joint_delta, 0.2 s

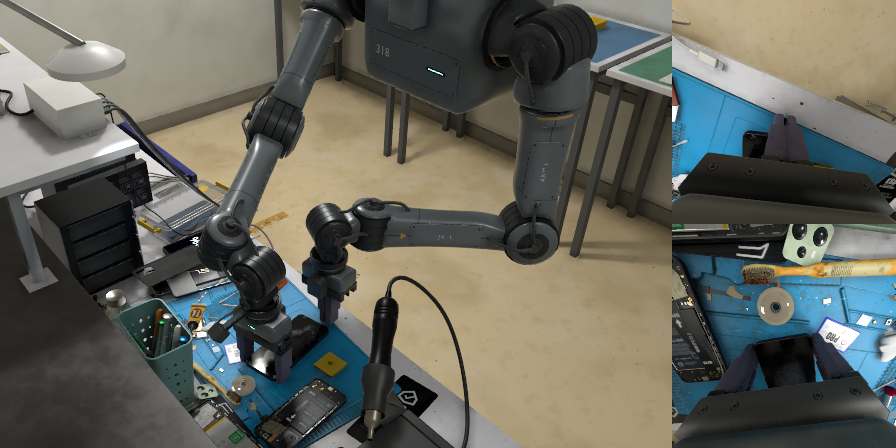R joints 44 -12 -46 40 -68 -65 -86, 488 71 17, 0 0 -100, 23 -97 0, 75. L joints -4 7 -42 105 22 -98 33, 319 48 20, -1 0 -100, -21 98 0, 5. Torso joints 469. Base. Camera 946 801 910, -53 -63 -57, -76 64 1

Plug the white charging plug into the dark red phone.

R501499501497500501499490 L500501484513464489452521 B500500500
